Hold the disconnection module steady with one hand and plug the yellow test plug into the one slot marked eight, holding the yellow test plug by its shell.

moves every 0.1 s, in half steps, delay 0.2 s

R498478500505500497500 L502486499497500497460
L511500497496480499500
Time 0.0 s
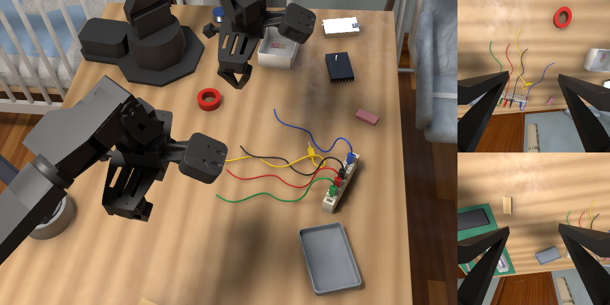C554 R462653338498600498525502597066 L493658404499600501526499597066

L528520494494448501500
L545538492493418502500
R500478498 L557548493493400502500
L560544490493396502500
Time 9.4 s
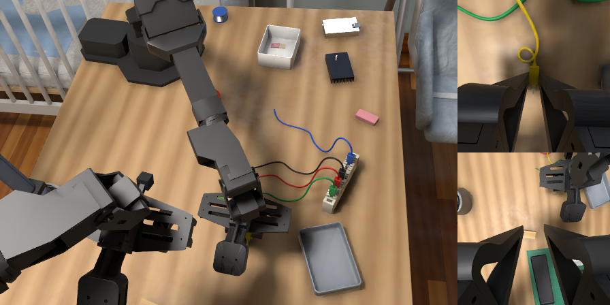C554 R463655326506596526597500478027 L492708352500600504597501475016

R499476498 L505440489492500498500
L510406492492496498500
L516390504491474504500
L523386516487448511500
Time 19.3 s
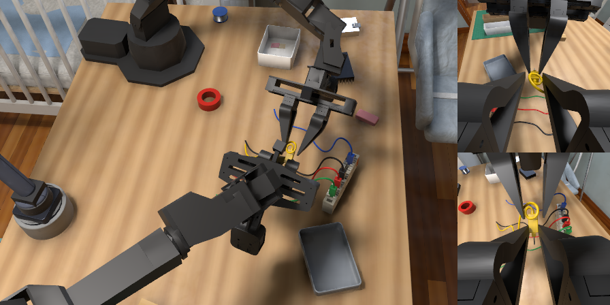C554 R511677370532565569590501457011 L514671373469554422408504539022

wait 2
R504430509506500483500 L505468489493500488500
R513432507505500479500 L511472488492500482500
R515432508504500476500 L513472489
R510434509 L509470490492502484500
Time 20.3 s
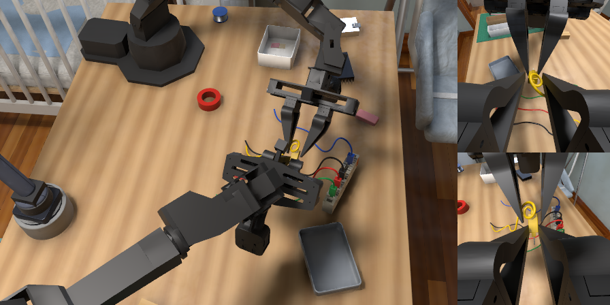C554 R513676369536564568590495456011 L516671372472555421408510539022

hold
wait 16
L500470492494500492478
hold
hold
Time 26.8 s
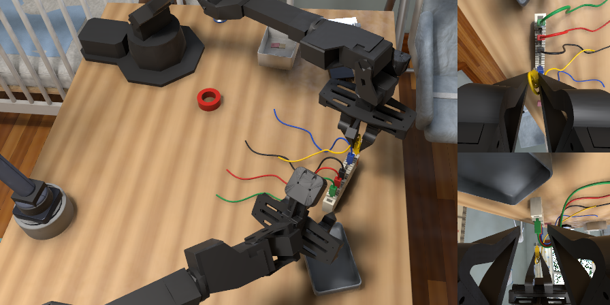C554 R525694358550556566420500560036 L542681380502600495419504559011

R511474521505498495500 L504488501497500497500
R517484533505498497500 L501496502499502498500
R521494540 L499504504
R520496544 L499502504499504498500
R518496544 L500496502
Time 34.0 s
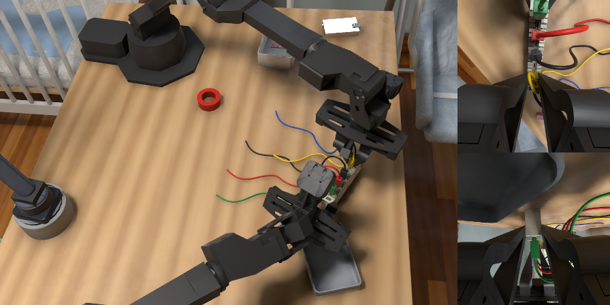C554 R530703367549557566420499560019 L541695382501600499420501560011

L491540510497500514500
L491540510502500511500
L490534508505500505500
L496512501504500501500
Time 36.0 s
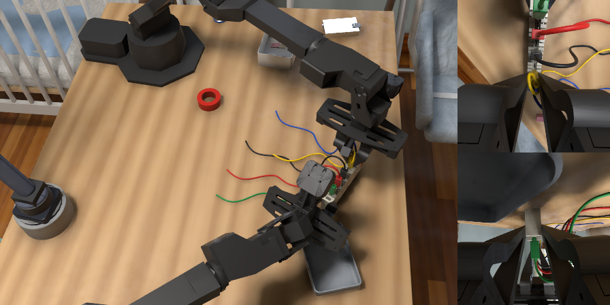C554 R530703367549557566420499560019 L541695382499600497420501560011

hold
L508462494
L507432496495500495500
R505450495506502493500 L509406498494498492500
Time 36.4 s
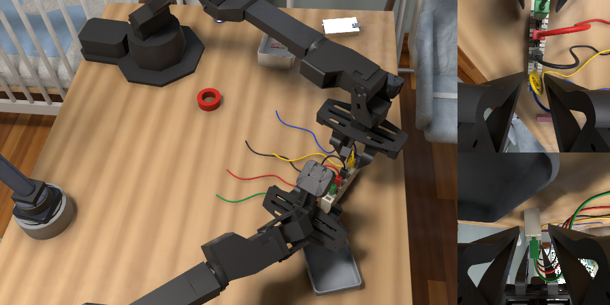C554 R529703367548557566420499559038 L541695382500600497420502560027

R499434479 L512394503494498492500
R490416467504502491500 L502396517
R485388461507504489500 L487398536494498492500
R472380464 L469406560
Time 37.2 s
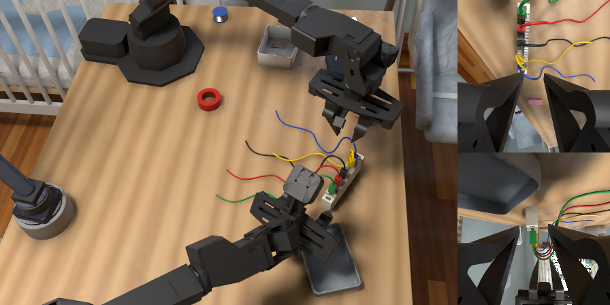C554 R523698361549557566420500560038 L537681389499600497420501560027

R441420504
hold
hold
R501446502 L505466503
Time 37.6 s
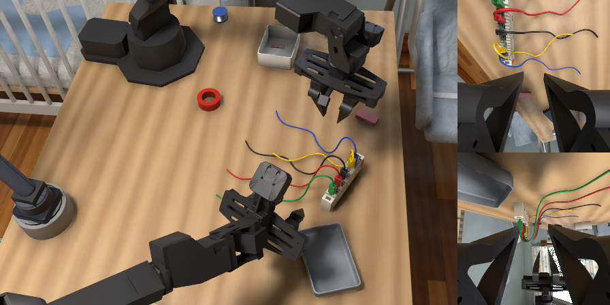C554 R511691359549557566420500559038 L532678395499600497420501560027

hold
hold
hold
hold
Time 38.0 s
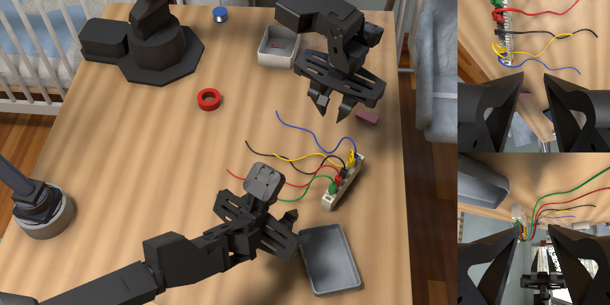C554 R509691359549557566420499560038 L532679395499600497420501560027

hold
hold
hold
hold
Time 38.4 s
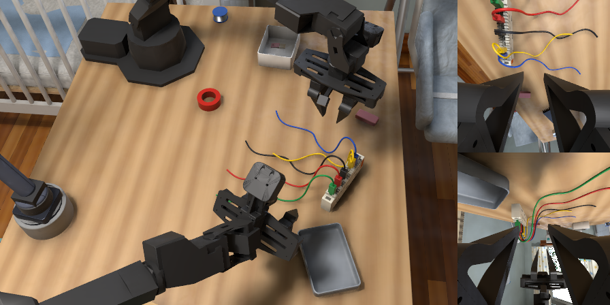C554 R509691359549557566420499560038 L532679395499600497420501560027

hold
hold
hold
hold
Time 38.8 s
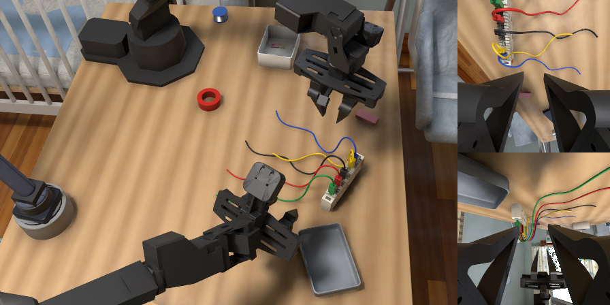C554 R509691359549557566420499560038 L532679395499600497420501560027

done
